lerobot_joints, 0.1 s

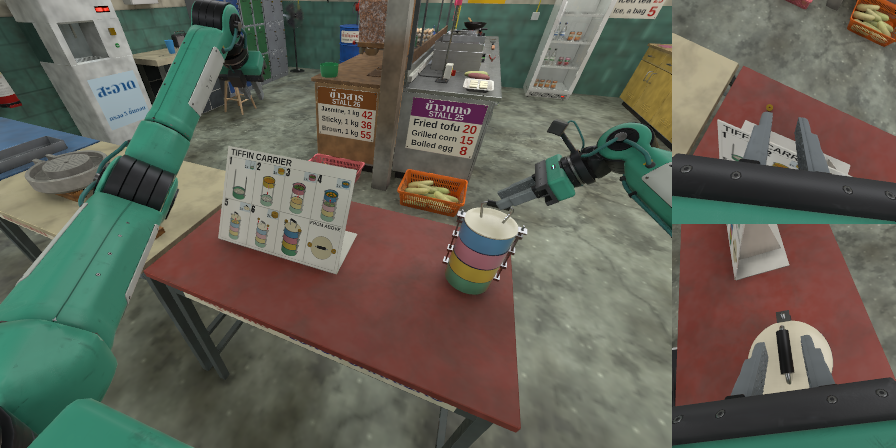R joints 79 32 -62 64 -73 77 -54, 769 -155 278, 10 69 -72, 99 -15 0, 36. L joints 84 34 -32 53 -142 90 10, 842 502 425, 59 12 -80, 20 -98 0, 25. Torso joints 592. Base. Camera 138 29 643, 73 25 -63, 32 -95 0
{"right_j1.pos": 78.7, "right_j2.pos": 32.2, "right_j3.pos": -62.4, "right_j4.pos": 64.3, "right_j5.pos": -73.2, "right_j6.pos": 77.3, "right_j7.pos": -53.7, "right_grip.pos": 33, "left_j1.pos": 84.4, "left_j2.pos": 34.1, "left_j3.pos": -32.3, "left_j4.pos": 52.8, "left_j5.pos": -141.6, "left_j6.pos": 90.0, "left_j7.pos": 9.9, "left_grip.pos": 23, "t1.pos": 591.7, "forward.pos": 0.0, "left.pos": 0.0, "turn_left.pos": 0.0}

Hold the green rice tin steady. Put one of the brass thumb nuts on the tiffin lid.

{"right_j1.pos": 80.4, "right_j2.pos": 33.9, "right_j3.pos": -61.6, "right_j4.pos": 64.2, "right_j5.pos": -72.0, "right_j6.pos": 80.1, "right_j7.pos": -53.9, "right_grip.pos": 33, "left_j1.pos": 84.4, "left_j2.pos": 34.1, "left_j3.pos": -32.3, "left_j4.pos": 52.8, "left_j5.pos": -141.6, "left_j6.pos": 90.0, "left_j7.pos": 9.9, "left_grip.pos": 23, "t1.pos": 591.6, "forward.pos": 0.0, "left.pos": 0.0, "turn_left.pos": 0.0}
